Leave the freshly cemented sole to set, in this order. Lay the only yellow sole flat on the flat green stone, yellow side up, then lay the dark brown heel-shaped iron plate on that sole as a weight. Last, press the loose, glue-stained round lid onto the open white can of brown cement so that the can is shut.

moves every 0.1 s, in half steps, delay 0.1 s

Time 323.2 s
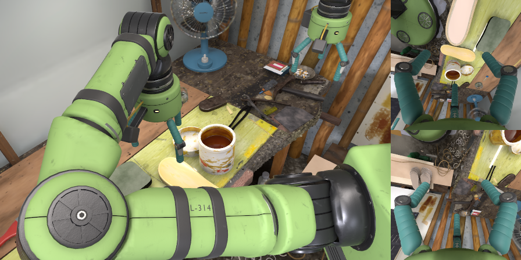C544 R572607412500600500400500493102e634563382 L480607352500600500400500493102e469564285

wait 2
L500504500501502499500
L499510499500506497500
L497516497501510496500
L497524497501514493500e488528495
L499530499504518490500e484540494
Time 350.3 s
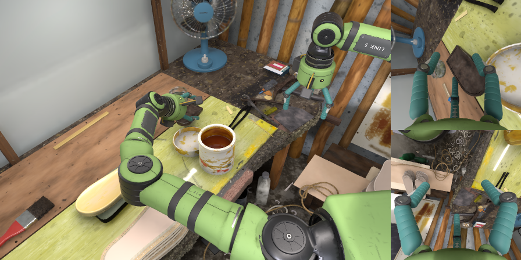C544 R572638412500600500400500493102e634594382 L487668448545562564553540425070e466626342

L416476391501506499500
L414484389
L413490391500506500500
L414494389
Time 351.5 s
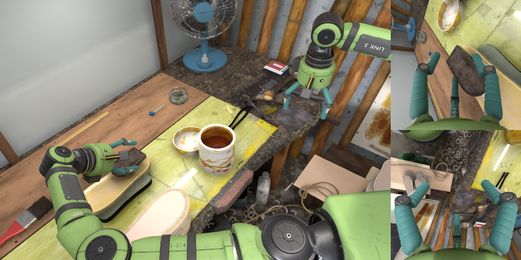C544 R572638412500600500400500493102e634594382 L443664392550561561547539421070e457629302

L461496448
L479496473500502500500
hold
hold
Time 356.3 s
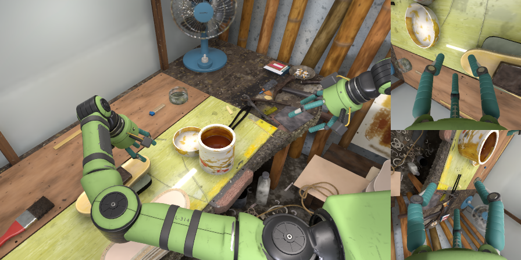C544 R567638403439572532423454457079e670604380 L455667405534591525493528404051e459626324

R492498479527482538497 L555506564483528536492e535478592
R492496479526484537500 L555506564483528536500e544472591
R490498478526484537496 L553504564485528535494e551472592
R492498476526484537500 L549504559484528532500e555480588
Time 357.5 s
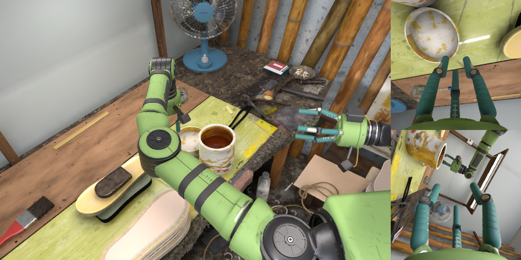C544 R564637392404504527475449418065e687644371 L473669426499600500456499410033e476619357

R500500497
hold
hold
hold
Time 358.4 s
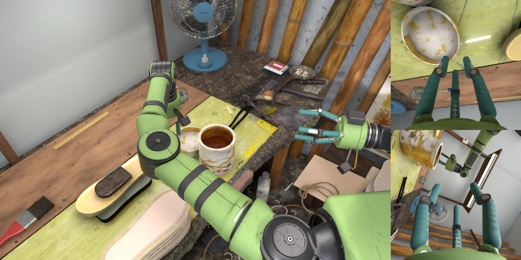C544 R564637391403500526478450417065e687649369 L473672426500600500457500410033e476621356

L501552499
L500538500
L500524500
L500512500
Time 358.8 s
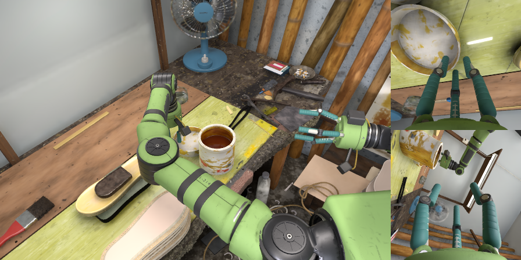C544 R564637391403500526478450417065e687649369 L473682426501600500457500410033e475625356

hold
L500502500
hold
L500500500500500500467
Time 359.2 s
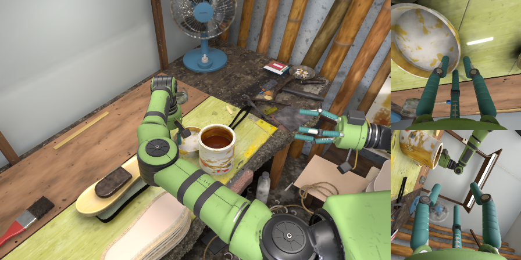C544 R564637391403500526478450417065e687649369 L473683426501600500457500410033e475626356

hold
hold
hold
hold
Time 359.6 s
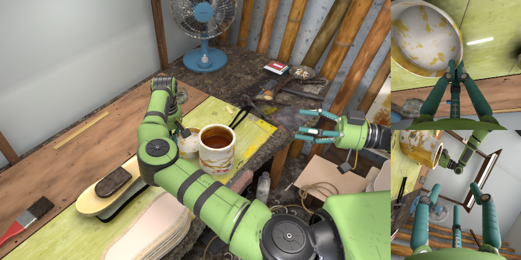C544 R564637391403500526478450417065e687649369 L473683426501600500457500410005e475626356

hold
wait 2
L499494501
L497484503
L496464504
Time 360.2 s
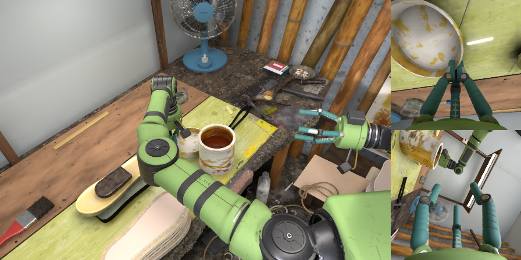C544 R564637391403500526478450417065e687649369 L473683426501600500457500410005e475626356

L497442506
L499414504e510460507
L503392503e515448508
R500500500 L506376497499500501500
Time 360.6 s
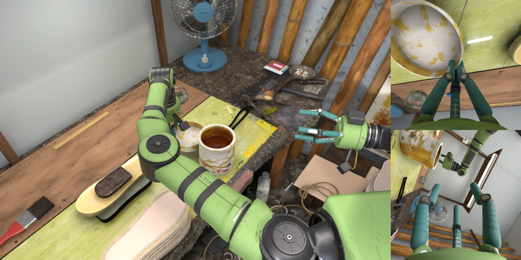C544 R564637392403500526478450417065e687649369 L472674426501600500456501410005e476622357

L510370495
L514370491
L521378486
L539398476
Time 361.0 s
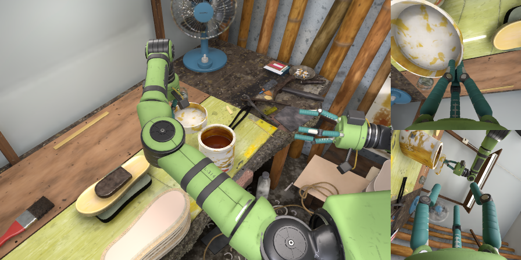C544 R564637392403500526478450417065e687649369 L474653426500600500456500410005e480612358

L558424463
L580454448e474474460
L596478436e467480451
L608494426e468486455
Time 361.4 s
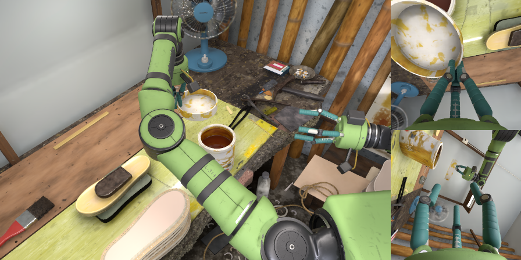C544 R564637392403500526478450417065e687649369 L482638420500600500456500410004e479606355

R497500500 L613500424e476494464
R489500503 L607502430
R475498507e472518515 L593504439
R455498513e449532526 L570504453
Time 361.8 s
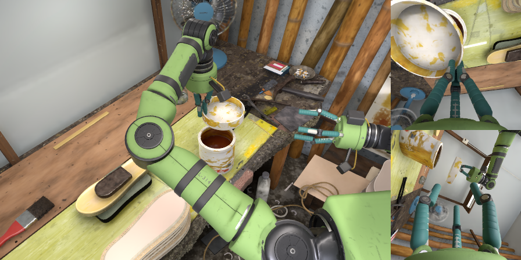C544 R563637392403500526478450417065e687649370 L501636408499600501456500410004e474604348

R440498516e431542532 L547504470
R443500515e433538529 L525502485
R455498511e449528521 L511502494
R475500507e469516510
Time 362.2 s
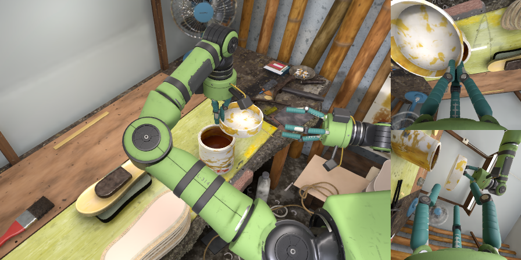C544 R554636394403500526478450416065e677655375 L511637402500600500456500410004e474603347

Re486508503
L500500500
hold
hold
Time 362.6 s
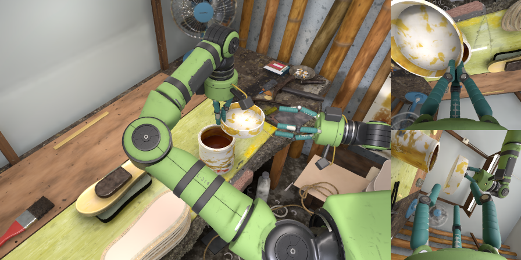C544 R551636395403500526478450417065e673657376 L511637402500600500456500410004e474603347

R486500503501500499500e482512505
R469502507e462522509
R452502511
R445500512
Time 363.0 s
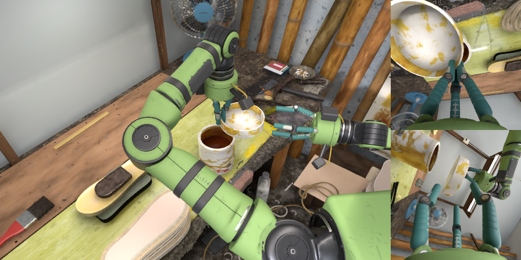C544 R548637395403500526477450416065e670658377 L511637402500600500456500410004e474603347

R452500514
R464500510
R480500507
hold
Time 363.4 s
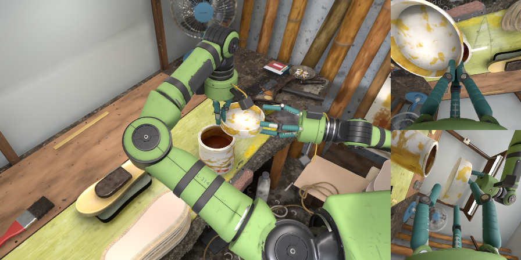C544 R540637398403500526477450416065e662660379 L511637402500600500456500410004e474603347

hold
hold
R500500500500500500469
hold
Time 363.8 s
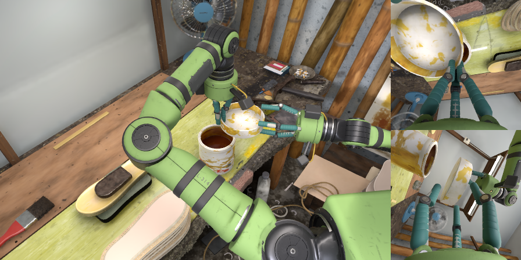C544 R540637398403500526477450416065e661660380 L511637402500600500456500410004e474603347

hold
hold
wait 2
R500500500501500501493
hold
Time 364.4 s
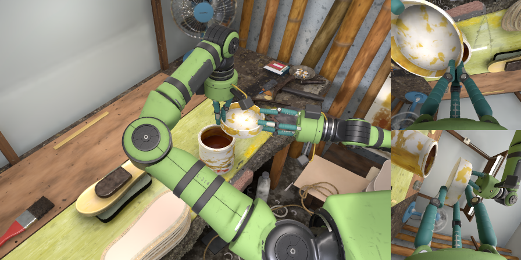C544 R540637398403501526477450416040e661660380 L511637402500600500457500410004e474603347

hold
hold
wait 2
L500500500500500500526
hold
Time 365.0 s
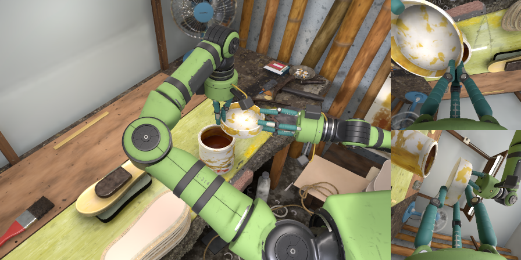C544 R540637398403500526477450416040e660660380 L511637402500600500457500410004e474603347

R500500500500500500504
R500500500500500500505
hold
hold
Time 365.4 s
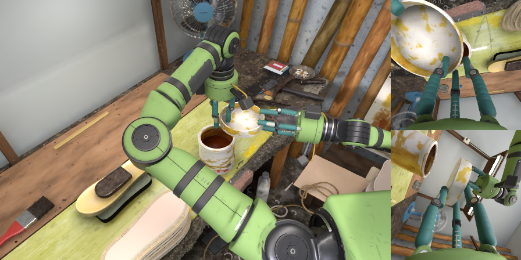C544 R540637398403500526477451416037e661661380 L511637402500600500457500410032e474603347

L500496500
L500490500
L500480500e506484497
L500468500e511468494
L498460496500500500503e509462487
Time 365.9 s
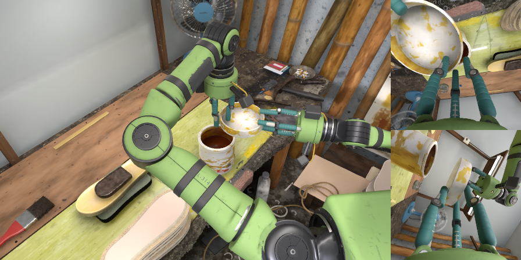C544 R540637398403500526477451416037e661660380 L511635402500600500457500410032e474602347

L491456486e506462478
L476462467500500500508e490476464
L455472443e470490441
L447484433500502500503e463500431
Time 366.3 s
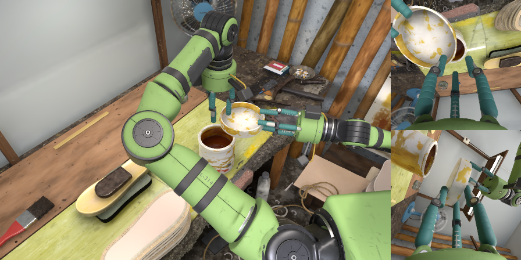C544 R540637398403500526478451416037e661661380 L509628398500600500457500410043e475596344

R499500499 L452492437
R500500500486500503500 L468496458
R500500500461500510500 L485498478
R500500500429500519500 L494500492
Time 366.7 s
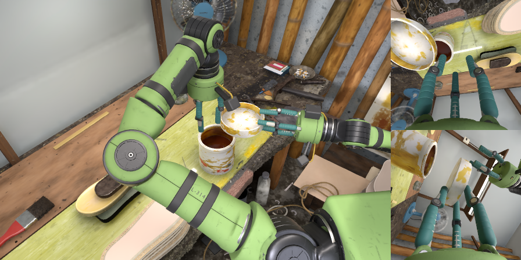C544 R540637398403500526478447418037e660661380 L501626389500600500456501410046e469597334

R500500500404502526500
R500500500385502531500
R500500500376502536500
R500500500369500537500
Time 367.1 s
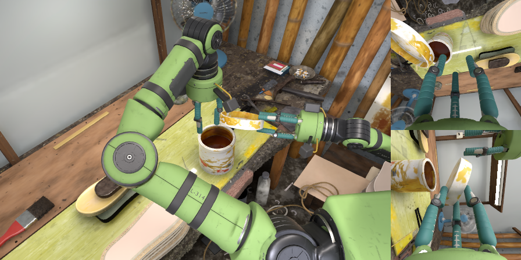C544 R540637398403501526489408462037e656669376 L501626388500600500456500410046e469598333

R500500503367500539500
R499500501366500537500
R500502500366502537500
R500500500366502537500
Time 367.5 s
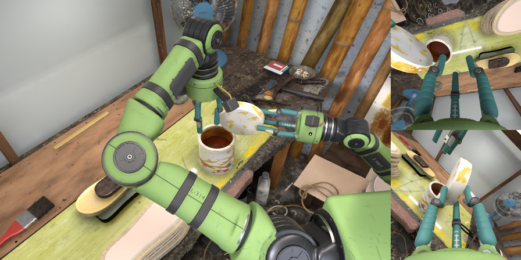C544 R540637398403500526510409539037e646682368 L501626388500600500456500410046e469598333

R500500500366502537500
R500500500367500536500
R500502500369500534500
R500500500377500534500
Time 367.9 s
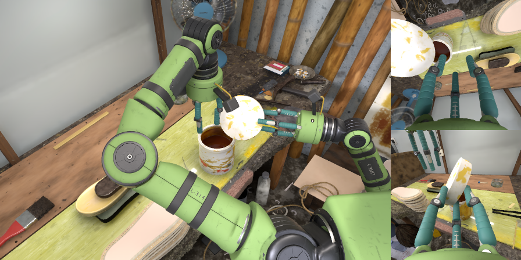C544 R540637398403500526525469592037e632690358 L501626388500600500456500410046e469598333

R500500500388502531500e443510459
R500500500406502526500e466504475
R500500500427500520500e485500489
R500500500452500514500
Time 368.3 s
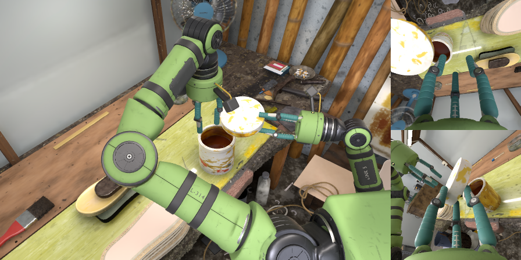C544 R540637398404500526525534591037e622693351 L501626388500600500456500410046e469597333

R500500500475500507500e499500501
hold
hold
hold
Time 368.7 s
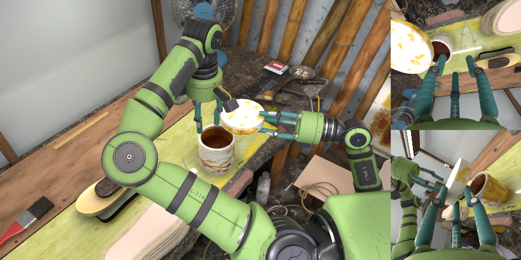C544 R540637398404500526523550584037e621693350 L501626388500600500456500410046e469598333

hold
R493506502
R487516505499500501500
R473530508497500503500e505506488
R462544512497500506500e517508494
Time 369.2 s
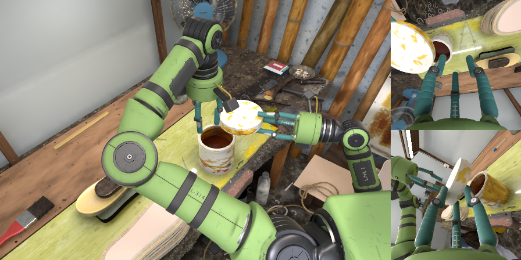C544 R538638398404500526523550584037e621693350 L501626388500600500456500410046e469597333

R454556515e515508492
R453564516497500506500 L500502500
R458564516 L503506506
R467560513497500503500 L506516514
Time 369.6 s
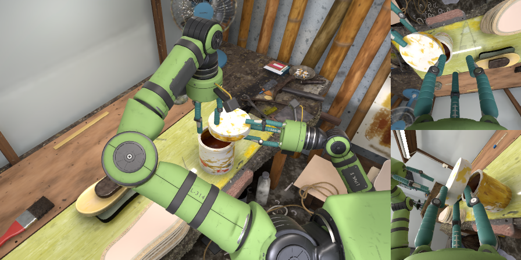C544 R531648401404497526521552583037e623694348 L501626388500600500456500410046e469597333

R479550508 L514530529
R489542503 L522544541500498500500
R497528500 L528554552
R500516500 L531560558
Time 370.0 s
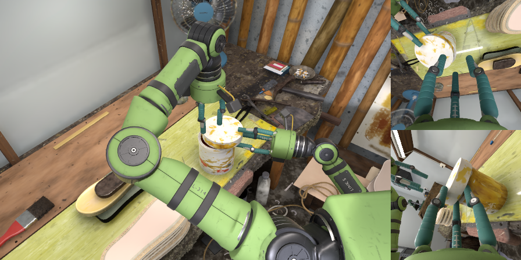C544 R527656402404497526521553583037e624696346 L504632393500600500456500410046e470598336

R500508500 L531560558
L528558552
L522546541
L516532530
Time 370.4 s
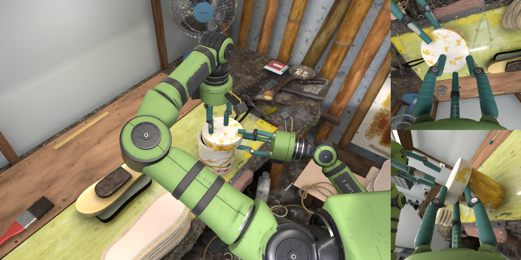C544 R527657402404496526521552583039e624696345 L509642403500600499457499410046e473599344

L508516518
hold
hold
hold
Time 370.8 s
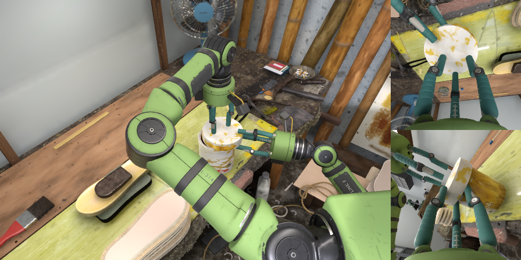C544 R527657402404496526520552583040e624696345 L510645406500600500457500410046e475600347

L500506500e500496497
L501512501
L503520503
L503524503
L501522501
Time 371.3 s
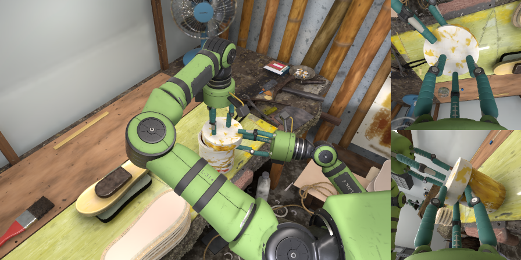C544 R527657402404496526520552583040e624696345 L510647406500600500456500410046e475600347

R500502500499500499518 L500516500
hold
hold
hold
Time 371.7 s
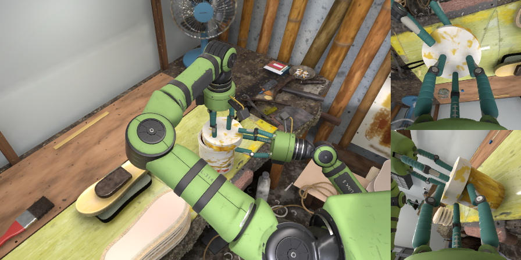C544 R527658402404497526521552583058e625696345 L511649406500600500457500410046e475601347

hold
R506500500
R513500498
R527500495
R539498490
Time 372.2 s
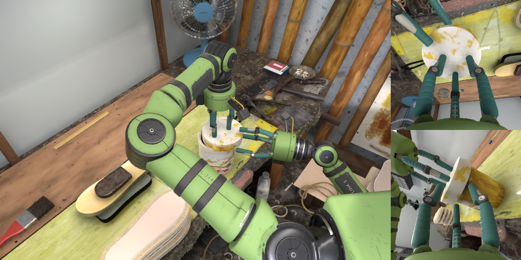C544 R528658402404497526521553583058e625696345 L511649406500600500457500410046e475601347

R553492486
R564486483
R573480480 L497508503
R573478480 L493508502
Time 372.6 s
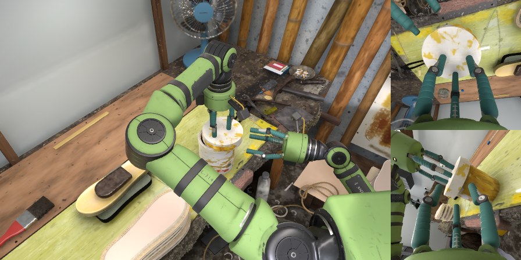C544 R536656400404497527521553582058e631698343 L511649406500600500457500410046e475601347

R560480484 L490508502
R542486490 L486508503
R522492493 L483508504
R510496498 L483508504
